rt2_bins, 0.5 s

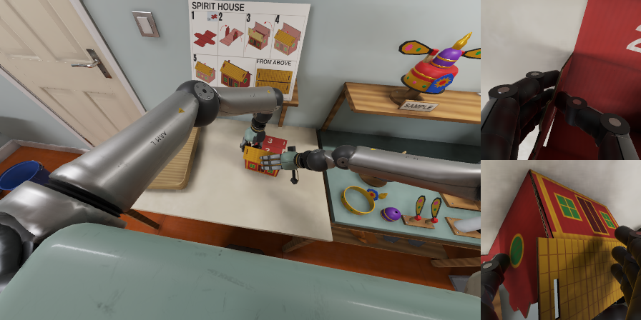R 571 -76 88, 43 54 -73, -53 80 28, 112, tips 0 -66 145, 23 64 147, 0 63 146, -23 64 146. L 631 44 77, 1 15 -99, 0 -99 -15, 0, tips 0 1 140, 23 -8 146, 0 -11 148, -23 -16 145. Base. Camera 124 10 703, 56 9 -82, 16 -99 0

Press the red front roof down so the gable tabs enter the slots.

0 130 127 128 128 128 128 38 128 128 128 128 128 128 128 128 128 128 127 129 128 129 128 128 128 128 254 128 128 128 128 128 128 128 128 128 128 128 128 128 128 128
